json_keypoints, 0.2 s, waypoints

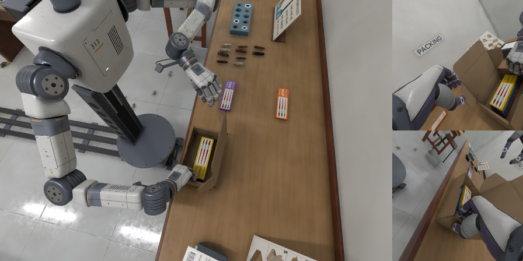R 504 -266 860, 28 8 -96, -5 100 7, 4, tips 15 34 124, 20 52 125, 4 54 125, -12 56 121, -28 52 109. L 495 -1 1050, 42 -24 -87, -78 40 -49, 28, tips 15 -25 124, 21 -69 125, 4 -69 125, -13 -69 121, -27 -71 109. Base. Camera 629 -393 1676, -18 38 -90, 93 38 -3
{"right": {"points": [469.8, -276.0, 974.6, 504.2, -278.1, 859.0, 502.9, -254.2, 860.6], "thumb": [14.6, 34.1, 123.6], "index": [20.1, 52.2, 124.5], "middle": [3.9, 54.0, 124.8], "ring": [-11.9, 55.7, 120.9], "little": [-28.0, 52.0, 109.2]}, "left": {"points": [444.1, 28.2, 1155.1, 476.1, 9.2, 1038.5, 513.6, -10.2, 1061.9], "thumb": [14.9, -25.5, 124.3], "index": [21.2, -69.1, 125.0], "middle": [4.2, -68.5, 124.9], "ring": [-12.7, -68.9, 121.2], "little": [-27.1, -70.9, 109.4]}, "base": [0.0, 0.0, 0.000]}

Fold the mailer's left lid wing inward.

{"right": {"points": [472.1, -276.3, 969.2, 504.9, -276.3, 853.3, 504.1, -256.4, 854.8], "thumb": [18.9, 66.4, 108.1], "index": [20.1, 37.2, 117.5], "middle": [4.8, 45.6, 120.0], "ring": [-12.2, 52.4, 120.1], "little": [-25.1, 49.2, 108.2]}, "left": {"points": [485.2, -48.9, 1210.6, 507.1, -55.1, 1089.9, 553.8, -68.1, 1110.5], "thumb": [15.0, -23.1, 124.3], "index": [21.1, -71.2, 125.0], "middle": [4.2, -70.3, 124.9], "ring": [-12.7, -71.4, 121.2], "little": [-27.1, -73.3, 109.4]}, "base": [0.2, 0.1, 0.000]}
